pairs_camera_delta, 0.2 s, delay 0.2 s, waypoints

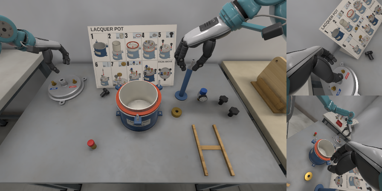R 143 -89 402, 0 64 77, -98 -14 11, 18, tips 15 30 124, 21 63 125, 4 63 125. L -346 -126 551, 1 65 76, -26 73 -62, 45, tips 15 -17 124, 21 -77 125, 4 -77 125. Base. Head 0 50. Camera 1283, 0 -64 -77

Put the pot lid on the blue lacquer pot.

R: position x=+0 y=+0 z=+0 thumb thumb_x=+0 thumb_y=+0 thumb_z=+0 index index_x=+0 index_y=+0 index_z=+0 middle middle_x=+0 middle_y=-1 middle_z=+0 | L: position x=-40 y=-13 z=+22 rotation rx=+0.5 ry=-6.2 rz=-6.6 grip=+1 thumb thumb_x=+0 thumb_y=+0 thumb_z=+0 index index_x=+0 index_y=+1 index_z=+0 middle middle_x=+0 middle_y=+0 middle_z=+0 | head pan=+0.0 tilt=-0.5
